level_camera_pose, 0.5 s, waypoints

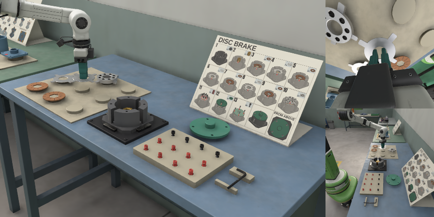R -309 566 1471, 0 100 0, 3 0 -100, 13. Base. Camera 641, 1 43 90, 100 -3 0
R423641618500600500503500400013 B500500500

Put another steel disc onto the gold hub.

R440633595500600500503500400016
